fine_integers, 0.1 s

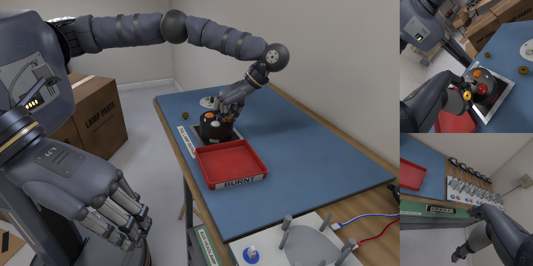R 430 -262 208, 0 0 -100, 100 0 0, 96, tips 15 -12 123, 21 106 124, 4 106 125, -13 107 122, -28 104 102. L 578 197 104, 0 0 -100, 99 17 0, 16, tips 15 -31 124, 24 -62 125, 6 -61 125, -10 -41 63, -21 -39 57. Base. Camera 595 -431 497, -14 79 -59, 98 18 1
43046,-26211,20751,22212,22217,-9,9600,1495,-1204,12306,2111,10566,12424,395,10633,12532,-1254,10669,12162,-2814,10436,10223,57814,19662,10424,20240,23990,53,1571,1463,-3109,12445,2418,-6215,12549,571,-6145,12509,-955,-4057,6295,-2094,-3902,5665,0,0,0

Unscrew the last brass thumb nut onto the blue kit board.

43037,-26195,20780,22207,22216,-7,9600,1492,-1200,12307,2112,10562,12425,393,10631,12533,-1256,10666,12164,-2815,10434,10224,57769,19737,10508,13962,28123,63,44,1659,-4812,11893,2235,-5177,12214,543,-5462,12223,-955,-4057,5996,-2003,-3899,5484,1,-3,-2
